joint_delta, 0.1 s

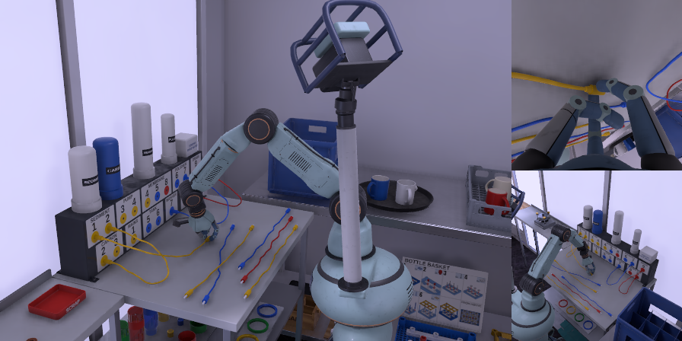R joints -10 38 98 -38 51 131, 494 -22 14, -2 -47 -88, -4 -88 47, 19, tips 0 28 103, 12 1 145, -12 1 145. Torso joints 286. Base. Camera -283 1545 889, 33 -88 -33, -93 -36 2

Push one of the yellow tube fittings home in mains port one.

R499496499504504496485t500500499i480497489m520497489 B500500500
